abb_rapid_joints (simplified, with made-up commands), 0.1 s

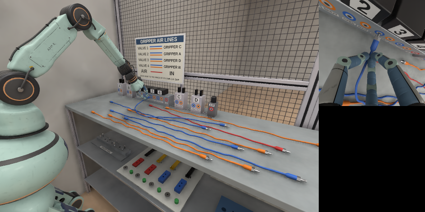R joints -1 34 99 -45 16 135, 622 -38 57, 47 -19 -86, -11 -98 16, 1, tips 0 -15 148, 7 1 149, -3 1 148. Torso joints 286. Base. Camera -127 -748 366, 74 58 -34, 61 -79 -2
MoveAbsJ [-1.1,33.6,98.8,-44.6,16.5,135.3], v10, fine, tool0;
g_MoveTo 0.7;
Set_thumb [0.0,-15.2,147.8];
Set_index [7.0,0.6,149.4];
Set_middle [-2.7,0.5,147.5];
Set_torso [286.3];
Set_base [0.0,0.0,0.0];

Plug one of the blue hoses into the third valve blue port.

MoveAbsJ [-1.1,34.7,96.5,-42.1,17.3,132.7], v100, fine, tool0;
g_MoveTo 11.7;
Set_thumb [0.0,2.3,138.7];
Set_index [-18.5,-10.4,131.9];
Set_middle [17.8,-10.5,132.0];
Set_base [-0.1,-0.1,0.0];
